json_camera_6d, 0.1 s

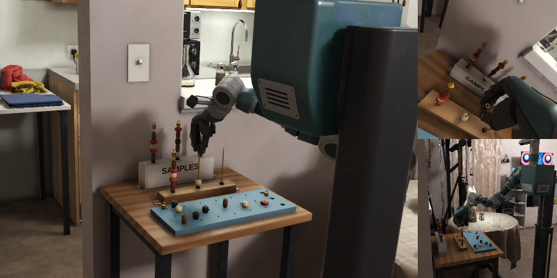R -25 26 1493, -7 95 31, -50 -30 81, 7, tips 15 35 124, 24 57 126, 7 56 125, -10 41 61, -21 40 55. Base. Camera 574, 5 -96 -26
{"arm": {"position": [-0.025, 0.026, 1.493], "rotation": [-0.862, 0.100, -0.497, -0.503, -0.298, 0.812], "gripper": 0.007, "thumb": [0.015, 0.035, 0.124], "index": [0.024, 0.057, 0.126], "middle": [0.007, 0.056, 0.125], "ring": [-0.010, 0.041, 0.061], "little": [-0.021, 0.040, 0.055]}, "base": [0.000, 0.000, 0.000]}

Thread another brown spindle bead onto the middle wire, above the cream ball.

{"arm": {"position": [-0.026, 0.050, 1.499], "rotation": [-0.862, 0.099, -0.497, -0.502, -0.298, 0.812], "gripper": 0.000, "thumb": [0.016, 0.040, 0.123], "index": [0.023, 0.054, 0.124], "middle": [0.007, 0.054, 0.125], "ring": [-0.010, 0.041, 0.061], "little": [-0.021, 0.040, 0.055]}, "base": [0.000, 0.000, 0.000]}
